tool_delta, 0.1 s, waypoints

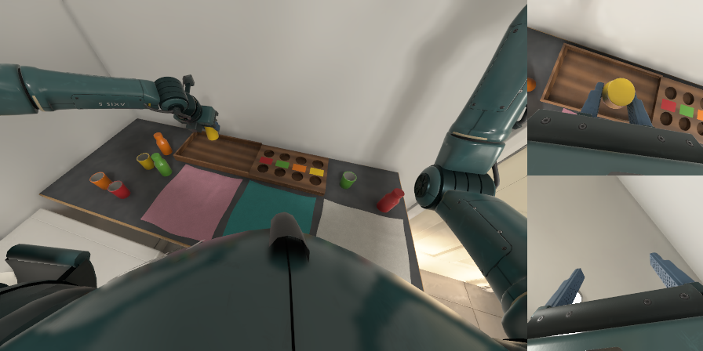R 395 -202 277, 22 -97 -14, -22 -19 96, 110. L -183 369 508, 13 81 57, 98 -1 -21, 38. Base. Head 6 52. Camera 531, 0 78 62, 100 0 0

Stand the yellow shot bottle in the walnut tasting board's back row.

R512568446455475457500 L500500500501500500496 E499500
